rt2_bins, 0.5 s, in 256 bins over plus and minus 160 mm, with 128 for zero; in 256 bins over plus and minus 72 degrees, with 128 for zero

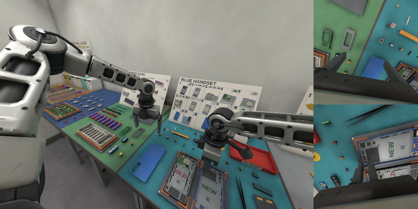R 439 8 30, 0 0 -100, -100 1 0, 15. L 449 289 85, 0 0 -100, 15 -99 0, 110. Base. Camera 119 46 421, 77 45 -46, 50 -87 0

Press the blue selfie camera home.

0 135 125 129 128 128 128 221 128 128 128 128 128 128 0 128 128 128
